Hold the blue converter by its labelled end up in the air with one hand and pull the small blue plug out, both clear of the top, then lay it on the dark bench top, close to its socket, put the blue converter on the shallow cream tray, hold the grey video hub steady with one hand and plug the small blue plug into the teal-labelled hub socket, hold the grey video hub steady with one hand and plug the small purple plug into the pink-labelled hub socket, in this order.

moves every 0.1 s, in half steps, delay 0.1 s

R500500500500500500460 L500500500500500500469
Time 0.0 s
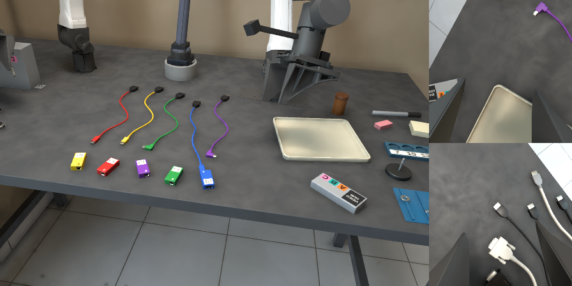C535 R379583434517584449452462421075 L532583406480590461467531589075

R510500498499496503460 L500500500500506500500
R525500492496488510461 L498502501499514498500
R542500487492480516500 L496502500498524496500
R557500481491474521500 L494500500498532494500
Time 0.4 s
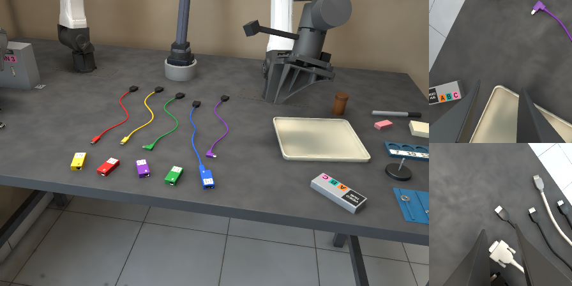C535 R383583433517584448459458419031 L532583406478590462474532591044

R567500479490470524500 L493500499497538493500
R571500479489468526500 L493500499495540493500
R573498478489466526500 L493500499493542494500
R573496478487466527500 L492500501493542494500
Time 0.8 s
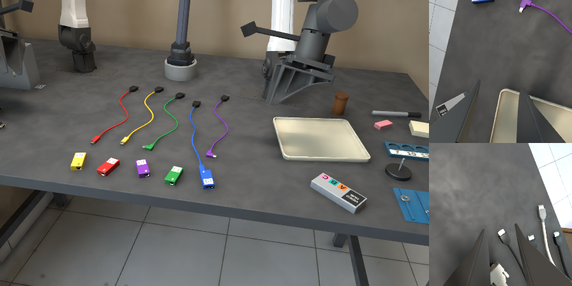C535 R396583429515583446483449416031 L531583406473590465499536593044

R573498478488466524500 L492500501493544494500
R574500476488466524500 L489500500493544494500
R574502476491468525500 L489500500493544494500
R574502476489466526500 L491500499491542495500
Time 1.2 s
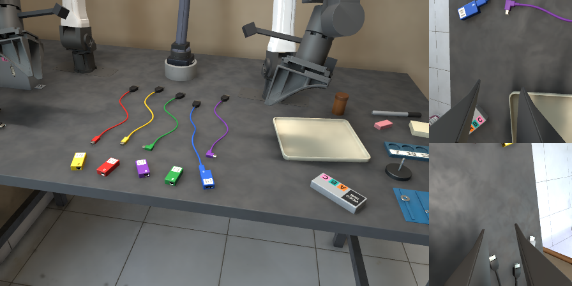C535 R410583424514582444509443418031 L529583406468590469526539588044

R574500476489466526500 L491500499491542495500
R574500476487466525500 L491500499490542496500
R574500476487468525500 L491500499490542496500
R573500476488468524500 L493500499490542498500
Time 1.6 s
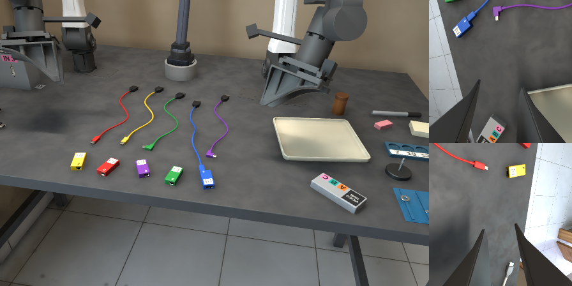C535 R422583420513580442532441426031 L528583405464589472546543578044

R574500476489466526500 L493500499490542498500
R574502476489466526500 L492500501490542498500
R574504476488466524500 L492500501488542498500
R576508475487466525500 L491500499487542499500
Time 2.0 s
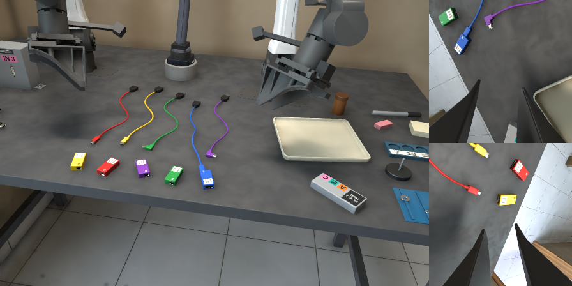C535 R436583416513579440556444439031 L527584405459588477566546560044

R576512475487466525500 L493500499487540499500
R577514477487466525500 L493500499487540499500
R577514477488466524500 L491500499487542499500
R575516478488466524500 L491500499485542500500
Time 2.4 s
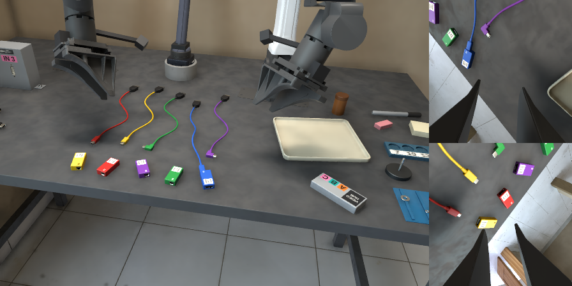C535 R451586411514577437578452460031 L526584405454587481580550534044

R576516475488468524500 L491500499485540500500
R579518476489466526500 L493500499485540500500
R579518476489466526500 L491500499486540502500
R576520479489466526500 L491500499484540502500
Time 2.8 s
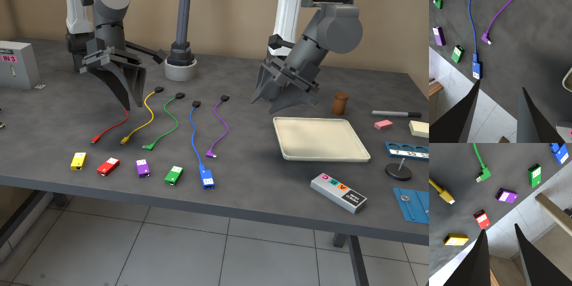C535 R464589407516575436590462478031 L525584405451585484585551511044

R576524479489466526500 L491500499484540502500
R574524480489466526500 L493500499484540502500
R576524479489466526500 L493500499482540503500
R575526478489468526500 L491500499482540503500
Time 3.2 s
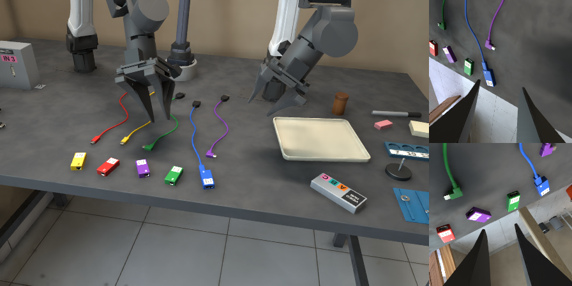C535 R480593402518573434598479503031 L523584404446583489583552480044

R575530478491468525500 L491500499480540504500
R571532479491468525500 L491500499480538504500
R564532482492470523500 L493500499480538504500
R551532487493476520500 L493500499483536505500
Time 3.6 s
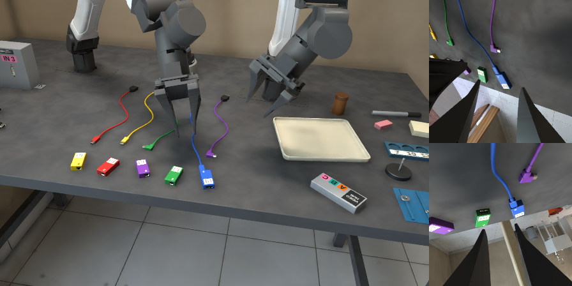C535 R493598397520572434597494524031 L522584404442581492574549454044

R534524493495484515500 L493500499483532505500
R516514496 L494500500486528504500
L494500500490520502500
hold
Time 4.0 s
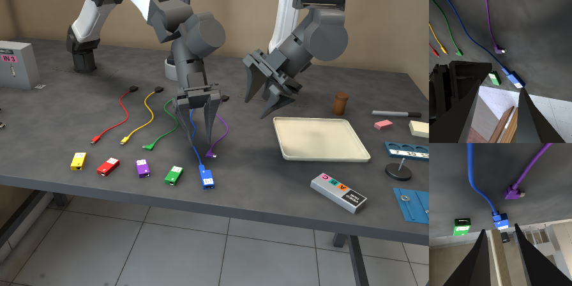C535 R498601396521572434595500531031 L521584404439579496563545437044

hold
R497504497 L498498501
R495510487499502503500
R495516476497504503500
R494522466495506504500
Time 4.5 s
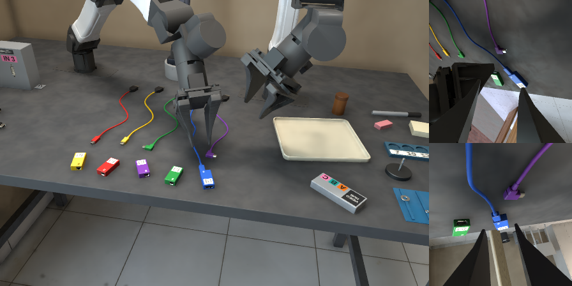C535 R498601395520572434595501530031 L521584404439579496563545436044

R498526460495506504500
R502528462495506504500
R502528469
R500524478
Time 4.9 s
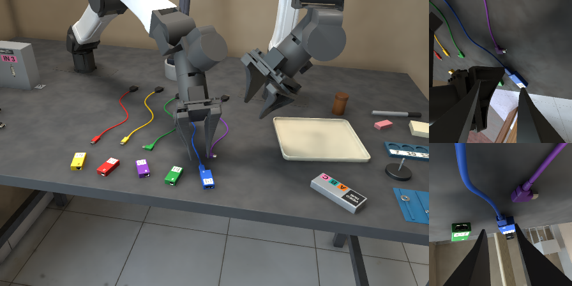C535 R498606388516571431596503526031 L521584404439579496563545436044

R500518485498502501500
R501510491
hold
R500502496
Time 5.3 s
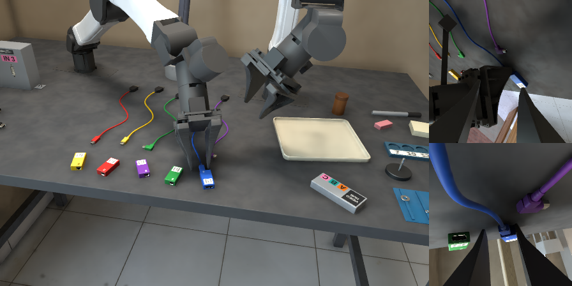C535 R498608386515570431597504525031 L521584404439579496563545436044

R499502498500500500468
R499502498
hold
hold
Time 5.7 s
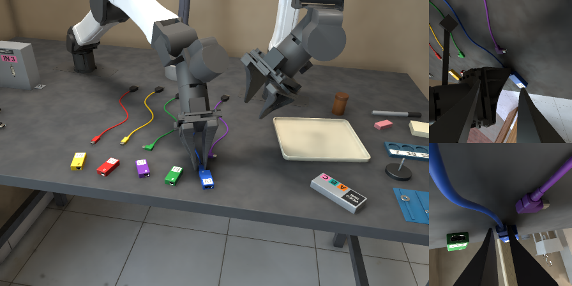C535 R498608386516570430597504525010 L521584404439579496563545436044

R499500498
R498488501500498500500
R500472504500494500500 L497498499499502503500
R499460507500488500500 L491498495495508504500
R499456507497480499500 L484500492490516506500
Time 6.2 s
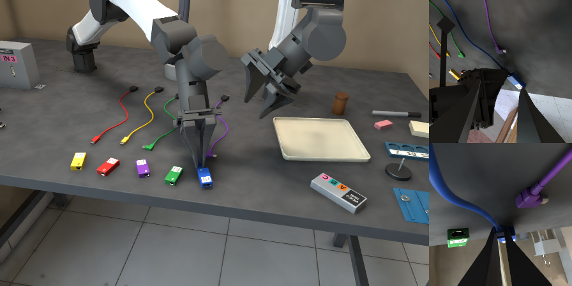C535 R498605386518570431596504528010 L521584404438579496561545435044

R496460512497470499500 L482500492485524506500
R495466515498462501500 L485500495482530508500
R494470518498458501500 L488498496480532508500
R494472518498458501500 L487498495480534508500
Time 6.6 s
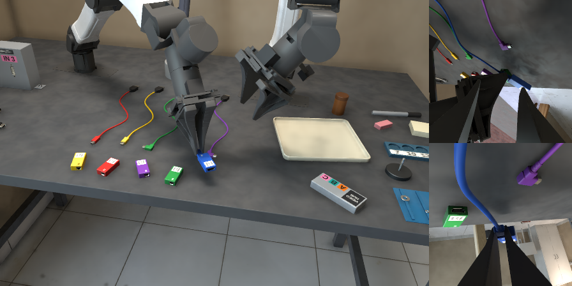C535 R497599389532570436587504548010 L518584403435576499547540421044

R494472518497456499500 L485498495478536509500
R495472519497456499500 L487500495478536509500
R493474520498456501500 L487500495478536509500
R491474521498456501500 L487500495478536509500
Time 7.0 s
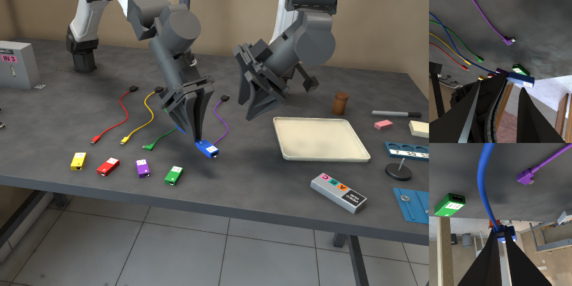C535 R496595392546570445573505568010 L516584402431573503529531409044

R492474523498456501500 L487500495479536511500
R492474523498456501500 L487500495480536510500
R492474523498458501500 L487500495480536508500
R492474523498458501500 L488498496478536509500
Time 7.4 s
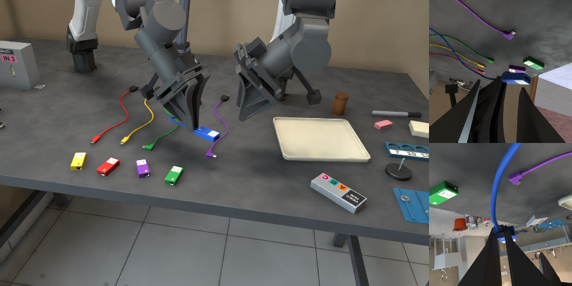C535 R494591396559569459552506585010 L514585401429569510506519402044

R492476523498458501500 L488500496478534509500
R493482520499458503500 L490500496480534508500
R494482518501464502500 L490500496483528507500
R495488515500472500500 L492500497486522508500
